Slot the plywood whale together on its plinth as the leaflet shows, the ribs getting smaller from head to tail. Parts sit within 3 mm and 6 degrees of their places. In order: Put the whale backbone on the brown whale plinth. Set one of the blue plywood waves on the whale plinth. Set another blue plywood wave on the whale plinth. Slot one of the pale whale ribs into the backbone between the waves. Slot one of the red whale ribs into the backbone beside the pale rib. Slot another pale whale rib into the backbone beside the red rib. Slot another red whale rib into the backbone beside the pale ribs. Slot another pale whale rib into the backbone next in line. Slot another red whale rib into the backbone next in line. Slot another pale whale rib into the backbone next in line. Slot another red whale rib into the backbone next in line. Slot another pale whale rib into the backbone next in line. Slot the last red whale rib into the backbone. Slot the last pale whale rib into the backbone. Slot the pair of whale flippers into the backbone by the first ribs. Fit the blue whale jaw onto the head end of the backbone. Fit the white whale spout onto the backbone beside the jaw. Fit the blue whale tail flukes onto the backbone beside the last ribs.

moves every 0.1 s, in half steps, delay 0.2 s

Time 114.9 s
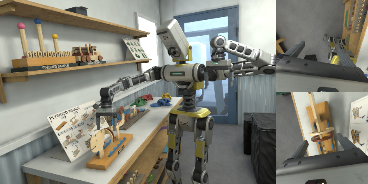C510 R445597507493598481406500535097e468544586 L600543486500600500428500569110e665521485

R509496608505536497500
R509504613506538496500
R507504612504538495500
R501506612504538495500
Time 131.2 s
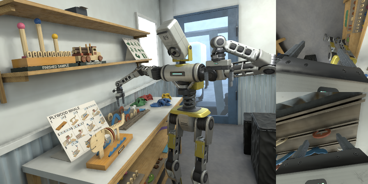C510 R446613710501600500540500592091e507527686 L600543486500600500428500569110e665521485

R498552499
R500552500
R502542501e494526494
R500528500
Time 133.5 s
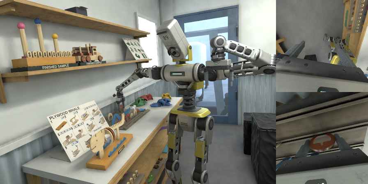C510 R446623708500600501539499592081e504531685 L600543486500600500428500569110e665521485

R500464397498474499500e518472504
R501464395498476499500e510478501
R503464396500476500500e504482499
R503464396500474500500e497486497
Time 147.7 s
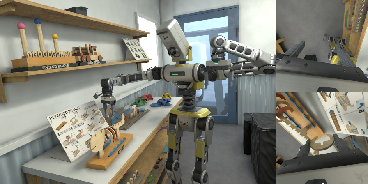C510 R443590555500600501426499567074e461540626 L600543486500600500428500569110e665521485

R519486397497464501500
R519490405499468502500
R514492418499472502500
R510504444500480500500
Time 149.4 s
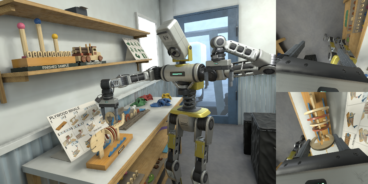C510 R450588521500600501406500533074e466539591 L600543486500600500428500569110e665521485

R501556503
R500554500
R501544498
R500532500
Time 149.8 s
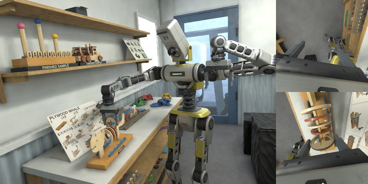C510 R450598522501600500406501533074e466543592 L600543486500600500428500569110e665521485

R500526500
R500524500
R500524500
R500524500
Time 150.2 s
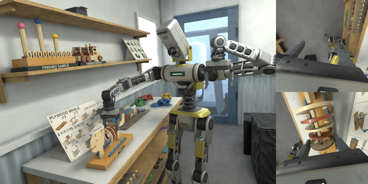C510 R450605521501600500406501533074e467546591 L600543486500600500428500569110e665521485

R500520500
R500512500
hold
hold
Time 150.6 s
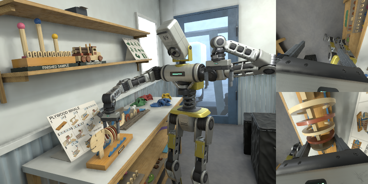C510 R450610521501600500405501533074e467549591 L600543486500600500428500569110e665521485

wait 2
R500500500500500500510
R500496500
R500484500
R500466500
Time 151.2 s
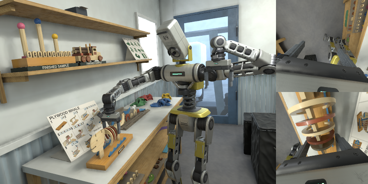C510 R450610521501600500405501533084e467549591 L600543486500600500428500569110e665521485

R499444502500502500500
R501428509500504500495
R500430540500512500500
R499444573500522500500
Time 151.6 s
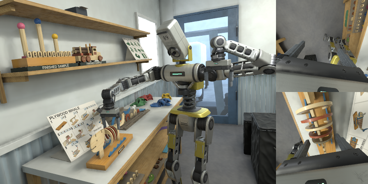C510 R450601522501600500406501534084e466546592 L600543486500600500428500569110e665521485

R498462596500530500500
R499476605500532500500
R500486608501534498500
R500486608501534498500
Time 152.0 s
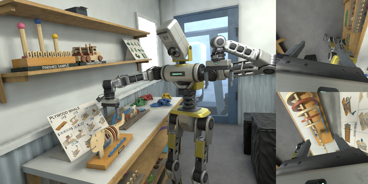C510 R450590538500600500413500549079e462541606 L600543486500600500428500569110e665521485

R500488609501534498500
R500490609501534498500
R500496609502534501500
R500500608502532501500
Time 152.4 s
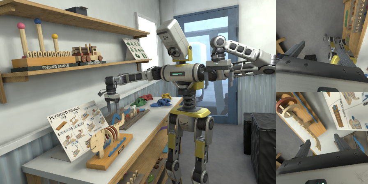C510 R450587562501600499428501570079e462540630 L600543486500600500428500569110e665521485

R500502597501530498500
R500504584501526498500
R498504563502520501500
R499502542500514500500
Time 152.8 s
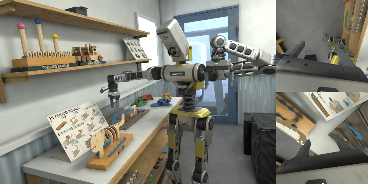C510 R450587584500600499447501585079e469536651 L600543486500600500428500569110e665521485

R501500521
R499500508
hold
hold
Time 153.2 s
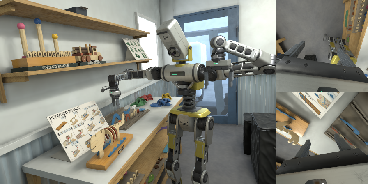C510 R450587592500600499454501589079e474533660 L600543486500600500428500569110e665521485

B500500501
B500500509
B500500523
R501500498 B500500539
R501500496 L503500499 B500500552
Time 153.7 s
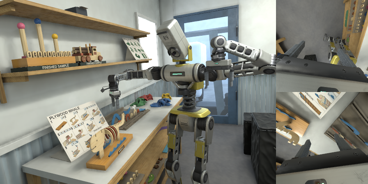C510 R449587590500600499453501588079e473533659 L601543486500600500427500568110e666521486

B500500562
L502500501 B500500568
B500500569
B500500566
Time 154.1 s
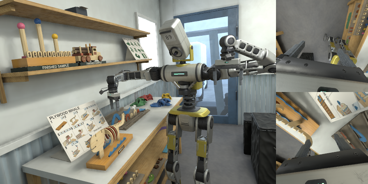C510 R451587570501600499441501580079e464533641 L616543490500600500418500557110e680521499

R500500500 B500500558
B500500546
B500500532
R499500502 L498500499 B500500516
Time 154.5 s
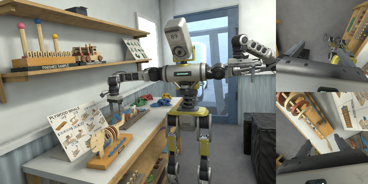C510 R457587544501600500426501567079e456534617 L635543498500600500408500540110e695522520

R499500504 L496500499 B505500504
B518500499
B533500499
B546500500
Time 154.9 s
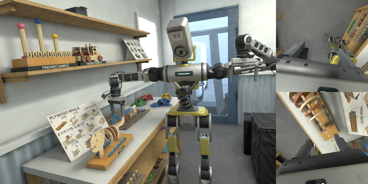C510 R459587537500600500422501563079e454533608 L640543501500600500406500534110e699521526

B554500500
B557500500
B553500500
B545500500
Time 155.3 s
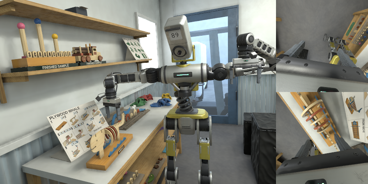C510 R453587520500600499422501563079e448533592 L634543484500600500406500534110e693521509

B533500500
B518500500
B505500498
B498500490
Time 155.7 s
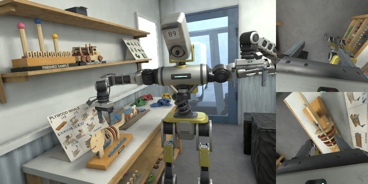C510 R446587500501600500422501563079e441533573 L626544465500600500406500534110e686521490

B498500478
B500500466
R498502499 B501500456
L498500499 B500500447
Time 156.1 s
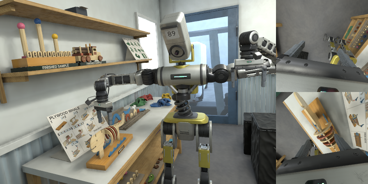C510 R445587504500600500424501565079e441533576 L624543463500600500407500537110e684521486

R499500504 B500500439
B500500432
B501500427
L498500499 B500500423
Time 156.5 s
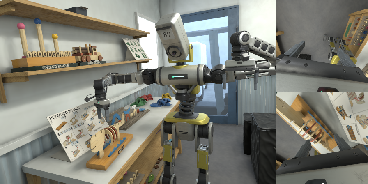C510 R439587524500600499435501576079e447533596 L609543455500600500414500551110e672521469

R500500500500502500500 B500500421
L500500500 B500500422
B500500424
B500500428
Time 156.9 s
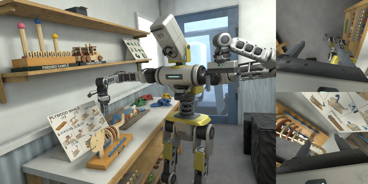C510 R436587555500600499455501589079e461533623 L586543449500600500428500569110e651521448

B500500433
B500500439
B500500447
B500500457
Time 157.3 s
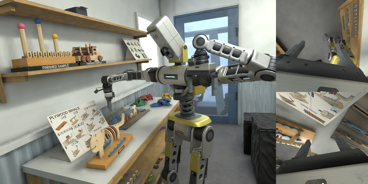C510 R440587584500600499476501597079e479533645 L563543448500600500445500583110e626521432

L503500499 B500500468
R501500498 B500500479
B500500491
R499500497 L502500501
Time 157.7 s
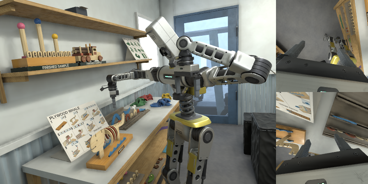C510 R446587602500600499489501599079e493533657 L550543449500600500457500590110e610521426

R499500497501498498500
hold
hold
hold
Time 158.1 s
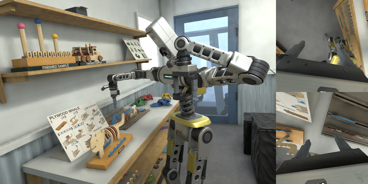C510 R447587603501600499490501599079e494533657 L549543450500600500458500591110e608521425

R505506510500504500500
R509514524500508500500
R516524541500512500500
R520532555500518500500
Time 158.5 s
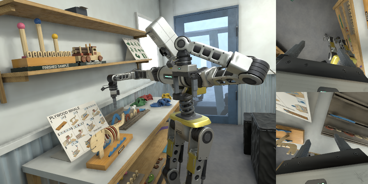C510 R447588604501600499491501600079e495533658 L548543450500600500458500591110e608521425

R526540568500522500500
R530544575500526500500
R531546580500526500500
R531548580502526501500
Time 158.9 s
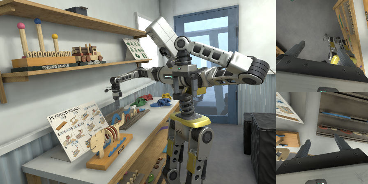C510 R451595615501600499503501600079e504530663 L548543450500600500458500591110e608521425

R531550580502526501500
R529550577500526500500
R526544569500524500500
R523538558500520500500
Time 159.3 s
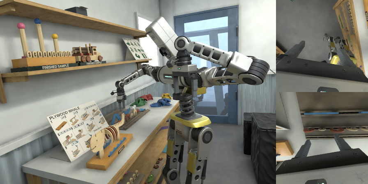C510 R458605632500600500523500597079e515524667 L548543450500600500458500591110e608521425

R517528544500514500500
R512518529500510500500e510500501
R506508515e506506502
R501502504
